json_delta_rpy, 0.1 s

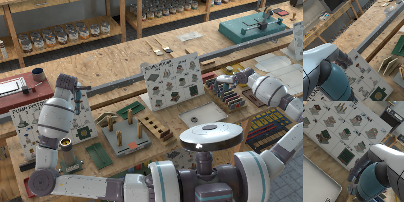R 850 -336 127, 11 6 -99, 85 52 12, 2, tips 22 47 152, 33 70 154, 9 69 153. L 661 541 303, 0 0 -100, -100 0 0, 119, tips 22 14 152, 30 -130 154, 6 -130 154. Camera -663 388 1449, 74 -14 -66, -16 -99 3

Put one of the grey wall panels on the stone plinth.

{"right": {"position": {"x": 8.7, "y": -21.2, "z": -4.9}, "rotation": {"roll": 0.4, "pitch": 0.2, "yaw": -2.9}, "grip": 0.06}}
